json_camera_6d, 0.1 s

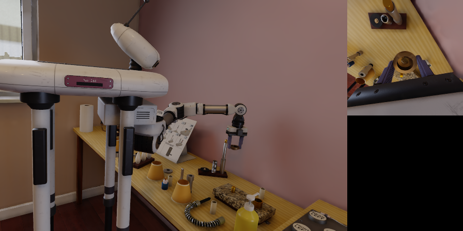R 357 183 1338, -9 98 19, 98 5 20, 57. Base. Camera 637, 9 -98 -19
{"arm": {"position": [0.357, 0.183, 1.338], "rotation": [-0.183, -0.205, 0.962, 0.979, 0.052, 0.197], "gripper": 0.057}, "base": [0.000, 0.000, 0.000]}

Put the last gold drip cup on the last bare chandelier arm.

{"arm": {"position": [0.346, 0.130, 1.326], "rotation": [-0.182, -0.204, 0.962, 0.979, 0.055, 0.197], "gripper": 0.055}, "base": [0.000, 0.000, 0.000]}
